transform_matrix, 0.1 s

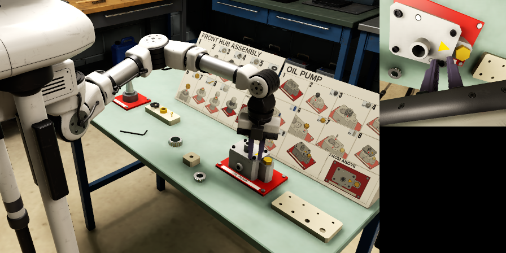R 647 -308 96, 0 0 -100, 46 -89 0, 16. Base. Camera -131 -783 717, 62 59 -51, 69 -72 1
matrix: 0.888 0.460 0.003 0.647 0.460 -0.888 0.003 -0.308 0.004 -0.001 -1.000 0.096; gripper: 0.016
base: 0.000 0.000 0.000

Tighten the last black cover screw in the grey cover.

matrix: 0.561 0.828 0.001 0.646 0.828 -0.561 0.004 -0.308 0.004 -0.001 -1.000 0.096
